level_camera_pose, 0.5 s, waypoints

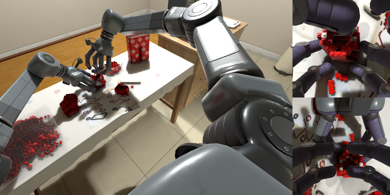R -271 478 605, -43 81 -39, -68 -1 73, 18, tips 22 -18 156, 22 18 156, -22 18 156, -22 -18 156. L -298 556 605, 44 79 43, 69 1 -72, 59, tips 22 38 176, 22 -40 176, -22 -26 174, -22 26 174. Camera 1308, 0 75 67, 100 0 0
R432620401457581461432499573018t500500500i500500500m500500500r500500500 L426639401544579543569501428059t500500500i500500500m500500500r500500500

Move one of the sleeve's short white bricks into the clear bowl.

R432621401457581461432499573017r500499500 L425639401544579543569500428045t500493499i502513498m500497501r500502501
